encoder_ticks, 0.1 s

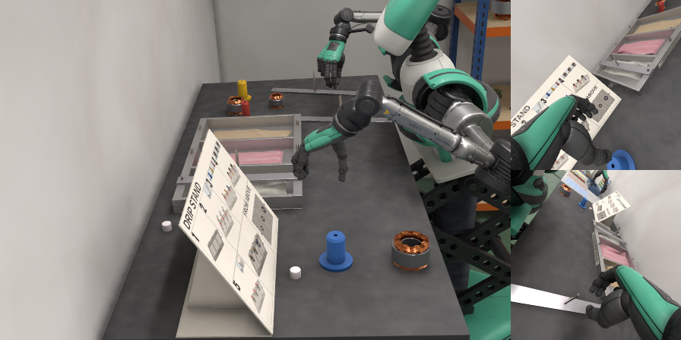R joints 95 128 -64 138 137 -70 -51, 296 -321 133, 3 4 -100, 51 86 5, 22, tips 15 28 124, 24 65 125, 7 66 125, -10 40 66, -21 39 59. L joints 128 103 -82 111 107 -84 -14, 419 432 198, 0 0 -100, -90 44 -1, 71, tips 15 -4 125, 21 -90 126, 4 -90 126, -13 -90 122, -27 -92 108. Torso joints 147. Base. Camera 539 1632 845, 2 -89 -46, -100 1 -7
3126,3507,1316,3617,3609,1250,1472,22,15,28,124,24,65,125,7,66,125,-10,40,66,-21,39,59,3502,3215,1117,3314,3261,1090,1894,71,15,-4,125,21,-90,126,4,-90,126,-13,-90,122,-27,-92,108,147,0,0,2048

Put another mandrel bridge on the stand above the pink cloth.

3130,3512,1339,3637,3588,1240,1521,22,15,29,124,24,66,125,7,66,125,-10,40,66,-21,40,59,3502,3215,1117,3314,3261,1090,1894,70,15,-4,125,21,-90,126,4,-90,126,-13,-90,122,-27,-91,109,147,0,0,2048
